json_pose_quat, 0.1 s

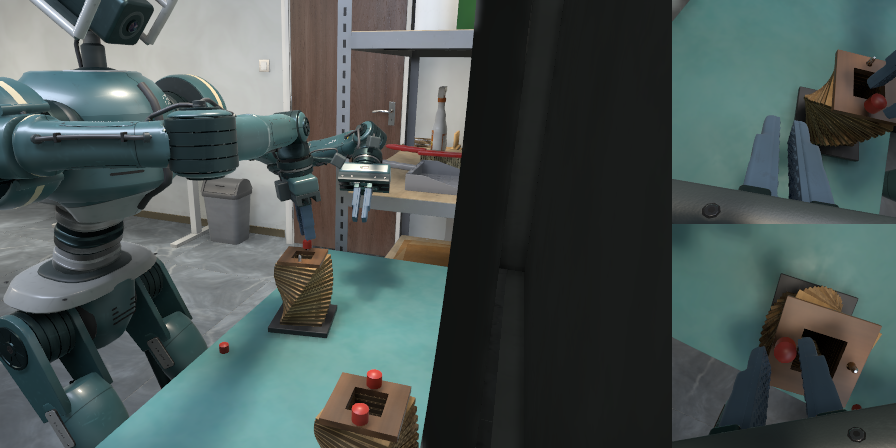R 357 161 969, 12 10 -99, 65 -76 1, 23. L 441 247 987, 13 -72 -68, -98 -17 0, 9. Base. Camera 720 -672 1281, -32 89 -31, 94 34 1
{"right": {"position": [0.357, 0.161, 0.969], "rotation": [0.025, -0.935, -0.344, -0.076], "gripper": 0.023}, "left": {"position": [0.441, 0.247, 0.987], "rotation": [0.256, 0.703, -0.590, 0.305], "gripper": 0.009}, "base": [0.000, 0.000, 0.000]}

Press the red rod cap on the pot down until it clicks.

{"right": {"position": [0.358, 0.161, 0.969], "rotation": [0.003, -0.938, -0.346, -0.014]}, "left": {"position": [0.441, 0.248, 0.987]}}
